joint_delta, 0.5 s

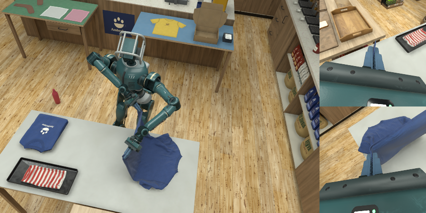R joints 137 -8 -114 110 -76 9 34, 279 231 1150, 5 72 -69, 100 -7 0, 3. L joints 117 58 -128 85 -105 19 23, 675 362 1145, 86 -15 -49, -27 -95 -17, 3. Torso joints 466. Base. Camera 1346 874 2618, -60 -27 -75, -48 88 7

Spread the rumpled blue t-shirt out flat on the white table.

R497444524449510513509502 L530548472501589493389497 B509472492
